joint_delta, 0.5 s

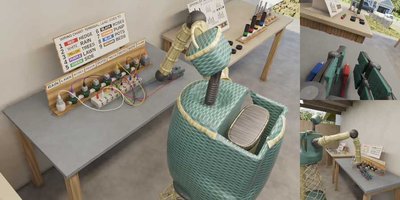R joints 119 41 -1 103 -118 -83 -17, 572 -742 46, -13 -94 -31, -99 14 0, 28. Torso joints 680. Base. Camera -266 944 1355, 41 -64 -65, -82 -58 5

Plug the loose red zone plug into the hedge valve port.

R482497505491501505508500 B500500500
